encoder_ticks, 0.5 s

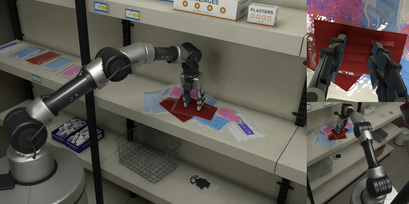R joints 69 58 44 8 64 -32, 317 -649 495, 21 -18 -96, -64 -77 0, 48. Torso joints 210. Camera -992 -227 1270, 85 -16 -49, -18 -98 0
2832,2708,2551,2144,2774,1687,48,210

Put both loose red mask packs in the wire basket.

2831,2722,2561,2146,2750,1683,48,210
